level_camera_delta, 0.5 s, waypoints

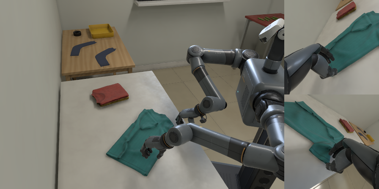R 245 841 880, 0 100 1, -87 -1 50, 28, tips 17 25 123, 25 69 125, 6 69 125, -15 69 121. L 69 800 659, -1 100 0, 86 1 -51, 28, tips 17 -25 123, 25 -69 124, 6 -69 125, -15 -69 121. Base. Camera 1671, 1 58 81, 100 -2 0

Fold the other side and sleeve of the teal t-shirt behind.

R500533497503500506501t500500500i500500500m500500500r500500500 L500500500500500500499t500500500i500500500m500501500r500501500 B500500500
